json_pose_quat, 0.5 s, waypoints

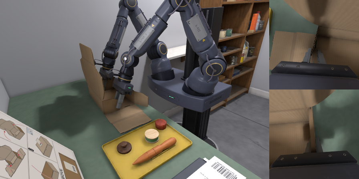R 473 -235 802, 39 -2 -92, -6 -100 0, 9. L 499 15 814, 40 -1 -91, -1 -100 0, 20. Base. Camera 768 624 1205, -47 -77 -43, -83 55 -6
{"right": {"position": [0.473, -0.235, 0.802], "rotation": [0.006, 0.980, -0.028, 0.197], "gripper": 0.009}, "left": {"position": [0.499, 0.015, 0.814], "rotation": [0.003, 0.978, -0.004, 0.207], "gripper": 0.020}, "base": [0.000, 0.000, 0.000]}

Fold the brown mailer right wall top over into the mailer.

{"right": {"position": [0.473, -0.238, 0.796], "rotation": [0.009, 0.979, -0.028, 0.203], "gripper": 0.008}, "left": {"position": [0.516, -0.040, 0.827], "rotation": [0.003, 0.987, -0.020, 0.157], "gripper": 0.038}}
